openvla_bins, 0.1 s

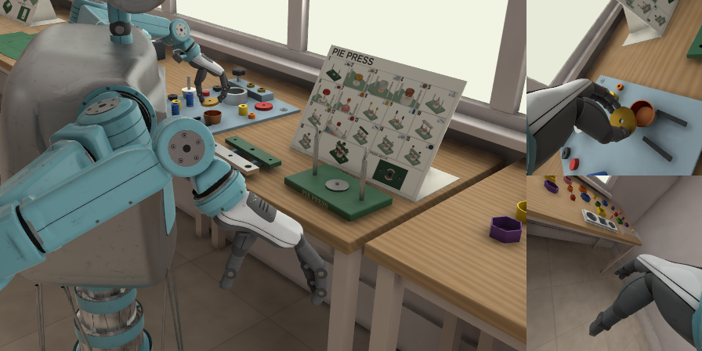R 10 141 815, -1 90 44, 99 8 -12, 96, tips 15 -12 123, 21 106 124, 4 106 125. L -155 -233 1906, -3 90 44, -97 7 -21, 38, tips 15 -19 124, 24 -71 125, 7 -72 125. Base. Camera 710, 1 -90 -44

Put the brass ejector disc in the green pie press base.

128 128 128 128 128 128 255 128 128 128 128 128 128 128 128 128 142 130 115 128 124 126 62 128 128 128 128 128 128 128 128 128 128 128 128
